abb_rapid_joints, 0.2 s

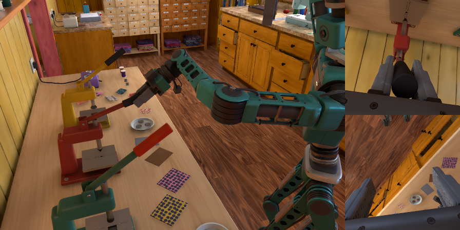R joints 162 1 -110 65 -18 109 -117, 282 28 1375, 0 0 -100, 0 100 0, 94. L joints 96 29 -88 77 -139 93 -95, 659 264 1119, 60 53 -60, -66 75 0, 30. Torso joints 217. Camera 211 979 1543, 35 -79 -50, -92 -39 -1
T_ROB_R: MoveAbsJ [161.7,0.9,-110.1,64.8,-18.5,108.5,-117.1], vmax, fine, tool0;
T_ROB_R: g_MoveTo 94.0;
T_ROB_L: MoveAbsJ [95.7,29.3,-88.0,76.8,-139.5,92.7,-95.2], vmax, fine, tool0;
T_ROB_L: g_MoveTo 30.1;
Set_torso [217.0];

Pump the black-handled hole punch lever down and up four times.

T_ROB_R: MoveAbsJ [161.6,0.7,-110.1,64.1,-18.5,109.0,-117.3], vmax, fine, tool0;
T_ROB_L: MoveAbsJ [93.5,29.7,-95.5,82.4,-148.5,91.9,-85.5], vmax, fine, tool0;
T_ROB_L: g_MoveTo 0.1;
Set_torso [214.9];
